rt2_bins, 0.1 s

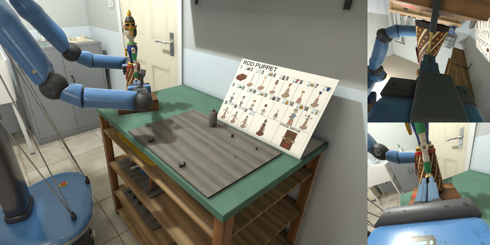R 541 -100 159, 8 100 1, 100 -8 1, 6. L 555 69 161, -7 -100 0, 100 -7 1, 6. Base. Camera 363 -1211 520, 31 84 -45, 94 -35 0

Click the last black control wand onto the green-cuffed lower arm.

0 128 127 128 127 129 128 185 128 129 128 127 128 128 185 128 128 128
